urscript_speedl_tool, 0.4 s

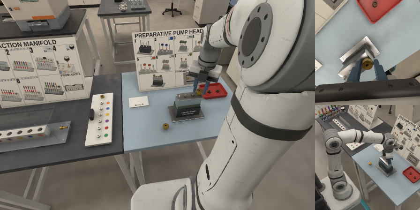R 180 431 478, 1 100 0, 91 -1 -41, 31. Camera 1423, 0 74 67, 100 0 0

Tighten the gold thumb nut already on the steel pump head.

speedl(in_tool([0.000, 0.000, 0.000, 0.00, 0.00, -0.06]), a=5)
rq_move(207)
